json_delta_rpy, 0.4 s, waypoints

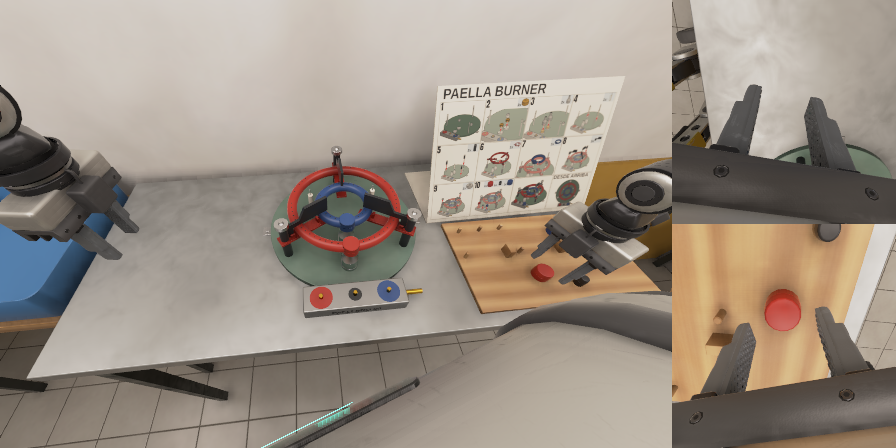R 179 -514 905, 0 0 -100, -100 -5 0, 52. L 435 193 1032, 0 0 -100, 91 -41 0, 38. Base. Head -22 52. Camera 110 -28 1343, 58 -23 -78, -37 -93 0

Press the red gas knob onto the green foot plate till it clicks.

{"right": {"position": {"x": -0.1, "y": -3.2, "z": -19.0}}, "left": {"position": {"x": 0.1, "y": 0.1, "z": 0.2}}}
